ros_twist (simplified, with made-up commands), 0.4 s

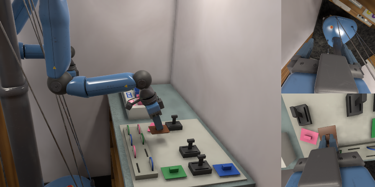R 412 -372 83, 33 -9 -94, -25 -97 0, 13. L 165 209 64, 0 0 -100, 0 -100 0, 94. Base. Camera -62 -1143 617, 41 82 -40, 90 -44 2

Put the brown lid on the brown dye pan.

right_twist: {linear: {x: 0.063, y: 0.241, z: 0.125}, angular: {x: 0.00, y: 0.00, z: 0.00}}
right_gripper: {position: 0.000}
left_twist: {linear: {x: 0.000, y: 0.000, z: 0.000}, angular: {x: 0.00, y: 0.00, z: 0.00}}
left_gripper: {position: 0.094}
cmd_vel: {linear: {x: 0.000, y: 0.000}, angular: {z: 0.000}}
